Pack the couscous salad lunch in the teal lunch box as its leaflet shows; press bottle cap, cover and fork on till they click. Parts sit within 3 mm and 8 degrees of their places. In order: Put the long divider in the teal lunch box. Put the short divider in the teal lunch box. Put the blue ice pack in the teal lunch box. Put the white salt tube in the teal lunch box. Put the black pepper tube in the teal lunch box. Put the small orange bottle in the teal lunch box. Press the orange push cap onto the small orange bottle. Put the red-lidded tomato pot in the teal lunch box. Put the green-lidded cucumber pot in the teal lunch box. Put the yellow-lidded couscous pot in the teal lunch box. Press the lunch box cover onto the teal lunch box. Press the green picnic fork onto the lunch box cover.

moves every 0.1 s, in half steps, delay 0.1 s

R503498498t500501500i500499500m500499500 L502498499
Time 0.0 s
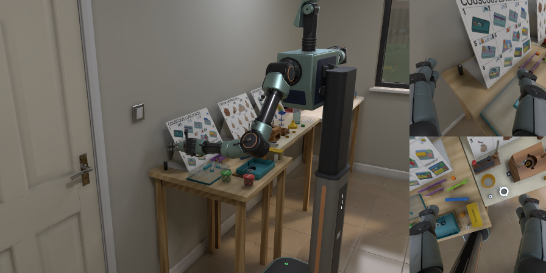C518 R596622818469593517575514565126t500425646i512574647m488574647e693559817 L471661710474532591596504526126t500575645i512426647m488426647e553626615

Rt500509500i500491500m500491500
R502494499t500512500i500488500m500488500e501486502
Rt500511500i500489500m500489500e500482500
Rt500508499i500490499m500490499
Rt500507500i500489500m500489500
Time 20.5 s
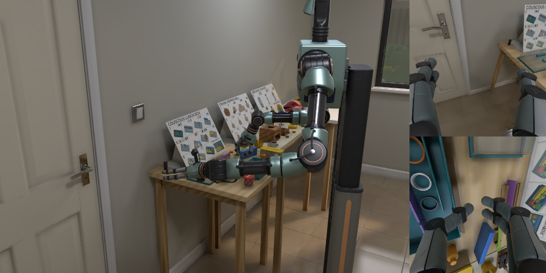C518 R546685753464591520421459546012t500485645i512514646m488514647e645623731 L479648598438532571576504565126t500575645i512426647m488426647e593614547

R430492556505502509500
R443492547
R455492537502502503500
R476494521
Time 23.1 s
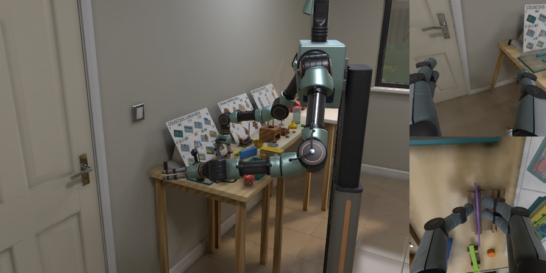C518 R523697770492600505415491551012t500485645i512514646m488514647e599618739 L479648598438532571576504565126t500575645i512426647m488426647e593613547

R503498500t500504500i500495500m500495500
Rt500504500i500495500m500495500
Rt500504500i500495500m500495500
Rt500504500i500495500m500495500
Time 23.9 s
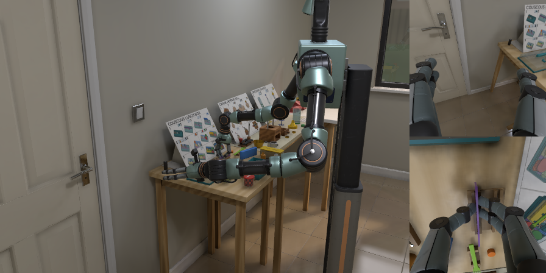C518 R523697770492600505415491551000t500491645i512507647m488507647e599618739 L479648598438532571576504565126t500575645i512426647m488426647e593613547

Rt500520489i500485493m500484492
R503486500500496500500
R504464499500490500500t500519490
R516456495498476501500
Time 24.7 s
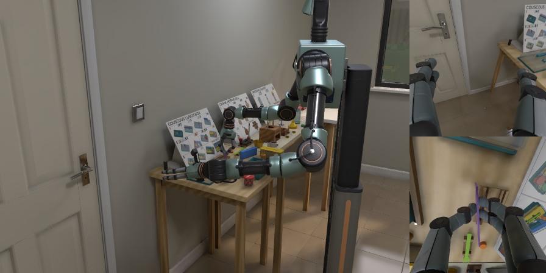C518 R530689766491600503403490524000t500492645i512507646m488506646e611620741 L479648598438532571576504565126t500575645i512426647m488426647e593613547

R593478454500432500500
R599484452500432500500
R602490449500432497500
R605498447500434497500
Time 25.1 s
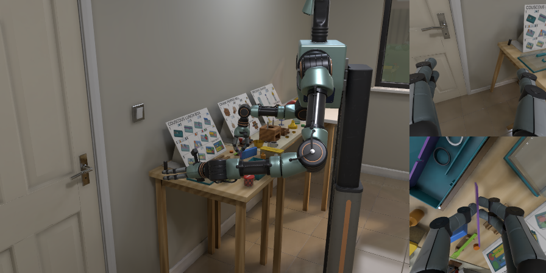C518 R550684756490600499404490473000t500492645i512507646m488506646e634620744 L479648598438532571576504565126t500575645i512426647m488426647e593613547

R607504445499434498500
R599506452499438498500
R581506461499444498500
R555508473497454500500
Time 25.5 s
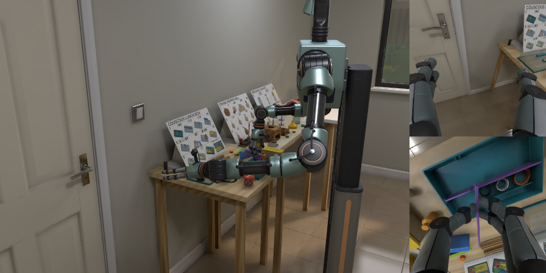C518 R572685745493600495428492432000t500492645i512507646m488506646e654614745 L479648598438532571576504565126t500575645i512426647m488426647e593613547

R527514486497466500500
R512514496497480500500
hold
R503502500500498500500
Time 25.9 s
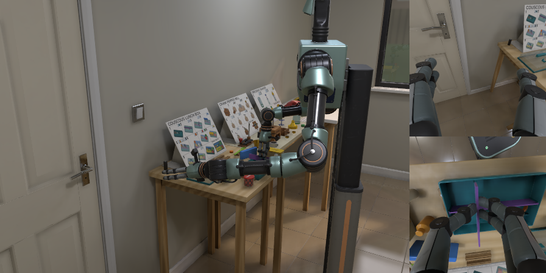C518 R579687741495600492448490415000t500492645i512507646m488506646e660612744 L479648598438532571576504565126t500575645i512426647m488426647e593614547

hold
hold
R500496500498500497500
R499496498497500492500
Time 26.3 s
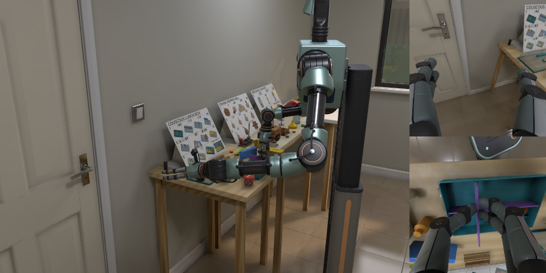C518 R580688741495600492449490415000t500492645i512507646m488506646e660612744 L479648598438532571576504565126t500575645i512426647m488426647e592614547

R499496498497500492500
R499498496495498494500
R502502499
R503506500499500498500
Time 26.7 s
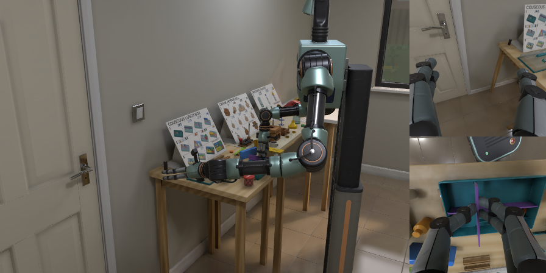C518 R579687741500599489449491414000t500492645i512507646m488506646e657613744 L479648598438532571576504565126t500575645i512426647m488426647e593614547

R503506500
R500504500
R498504501
R498506501
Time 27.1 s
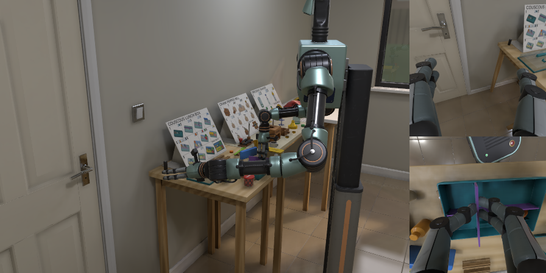C518 R579689741501599488449490414000t500492645i512507646m488506646e656614743 L479648598438532571576504565126t500575645i512426647m488426647e593613547

R501506502501500502500
R503506500504500505500
R506508498505500506500
R506508498505500506500
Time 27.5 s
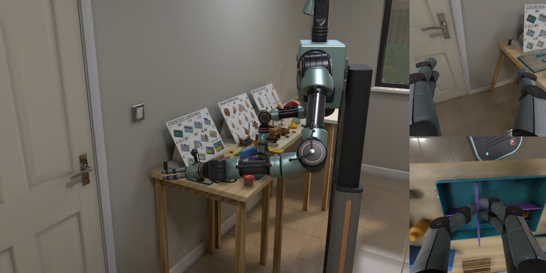C518 R579690741500599489449491414000t500492645i512507646m488506646e656615742 L479648598438532571576504565126t500575645i512426647m488426647e593614547

R504510499503500508500
R504508499503500508500
R503506498
hold
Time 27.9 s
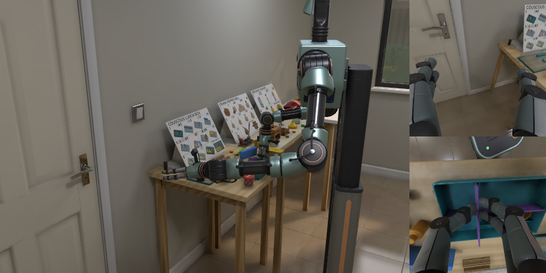C518 R579692741495600492450491414000t500492645i512507646m488506646e659614740 L479648598438532571576504565126t500575645i512426647m488426647e593614547

hold
R503498500
hold
R503506500
R503514500
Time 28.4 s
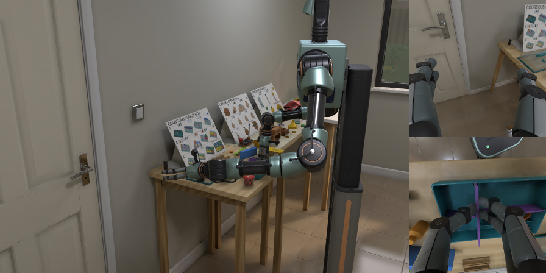C518 R579693741494600493450491414000t500492645i512507646m488506646e660614739 L479648598438532571576504565126t500575645i512426647m488426647e593614547

R503518500499500498500
R503518500
R503514500
R503510500
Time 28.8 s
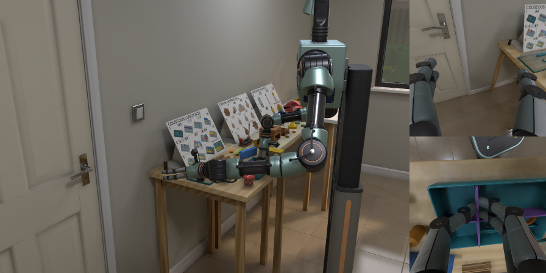C518 R579697741495600492450491414000t500492645i512507646m488506646e658616738 L479648598438532571576504565126t500575645i512426647m488426647e593614547

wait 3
Rt500514493i500488495m500487494
Rt500505498i500496498m500496498
Rt500499500i500501500m500501500
Rt500498500i500502500m500502500
Rt500497500i500503500m500503500
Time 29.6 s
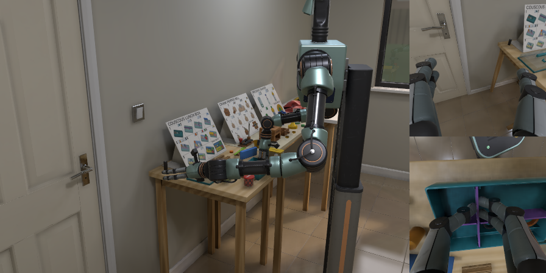C518 R579698741495600492450491414000t500491645i512508646m488507647e658616737 L479648598438532571576504565126t500575645i512426647m488426647e593614547

Rt500496500i500504500m500504500
Rt500495500i500505500m500506500
Rt500497500
Rt500498500i500503500
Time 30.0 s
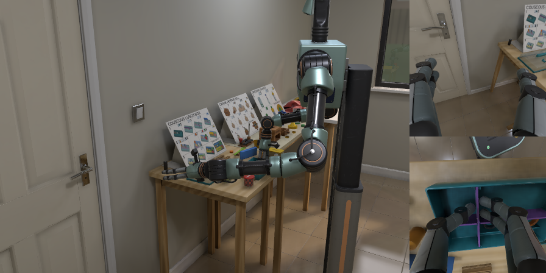C518 R580698741495600492450491414007t500487645i512511646m488511647e658616737 L479648598438532571576504565126t500575645i512426647m488426647e593614547

hold
hold
hold
R502476499501498502500t500491500i500509500m500509500
R500454500501492502500t500489500i500510500m500510500
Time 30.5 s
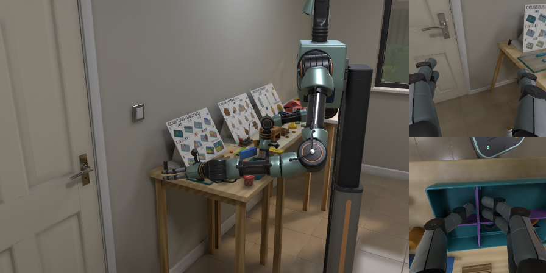C518 R580698741495600492450491414012t500485645i512514646m488514647e658616737 L479648598438532571576504565126t500575645i512426647m488426647e593614547

R499454506505474504500i500509500
R496468518512454506500
R483478543520446507500
R468482573526446508500
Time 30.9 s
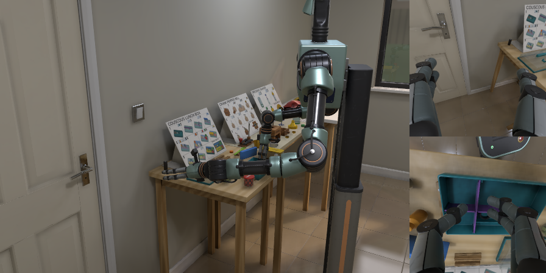C518 R579690742493600496467494406032t500474645i512524646m488524647e660613741 L479648598438532571576504565126t500575645i512426647m488426647e593614547

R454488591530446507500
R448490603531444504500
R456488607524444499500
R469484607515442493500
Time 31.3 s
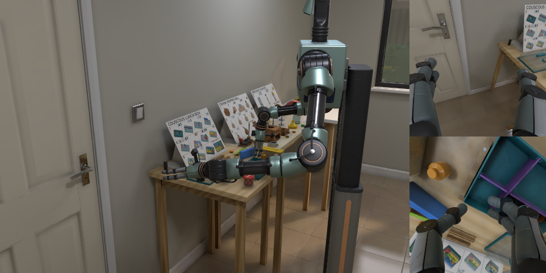C518 R569687761487598513507514401033t500474645i512524647m488524647e654612749 L479648598438532571576504565126t500575645i512426647m488426647e593614547

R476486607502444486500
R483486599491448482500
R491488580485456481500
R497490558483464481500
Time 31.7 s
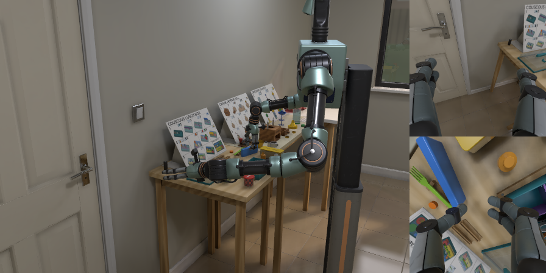C518 R564684783491599510547513413033t500474645i512524647m488524647e644605762 L479648598438532571576504565126t500575645i512426647m488426647e593613547

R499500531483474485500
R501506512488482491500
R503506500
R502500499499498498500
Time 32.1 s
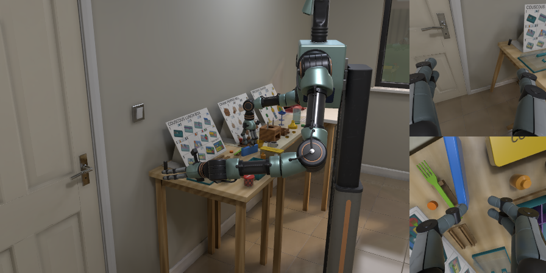C518 R563684792501600498564498424033t500474645i512524647m488524647e634605765 L479648598438532571576504565126t500575645i512426647m488426647e593613547

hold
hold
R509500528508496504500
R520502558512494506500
